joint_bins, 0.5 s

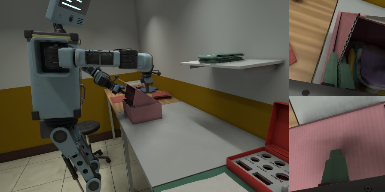R joints 91 14 -95 75 92 -66 61, 510 10 188, 3 29 -96, -2 -96 -29, 0. L joints 59 50 -94 134 -4 -86 96, 391 186 151, 79 1 -61, 5 -100 4, 3. Torso joints 515. Base. Camera 148 -1209 466, 26 94 -24, 95 -29 -10

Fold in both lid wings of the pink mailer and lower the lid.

127 127 128 127 128 128 128 5 128 129 128 128 128 129 128 31 128 128 128 128
